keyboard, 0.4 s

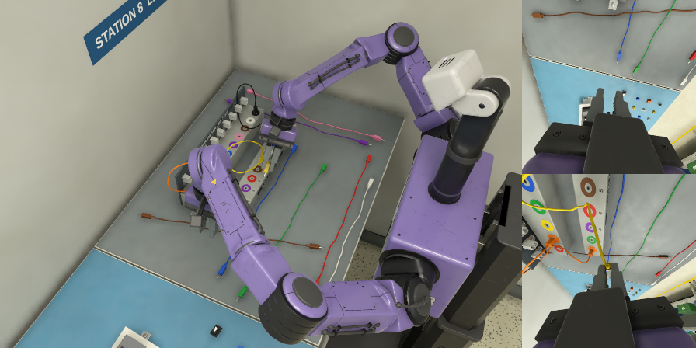R 18 981 864, -27 89 -36, 96 23 -15, 11. L -126 917 610, -11 99 -7, 91 7 -40, 21. Base. Camera 1149, 0 76 65, 100 0 0

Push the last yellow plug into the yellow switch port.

R> a37 r41 w20 i14 q8 x11
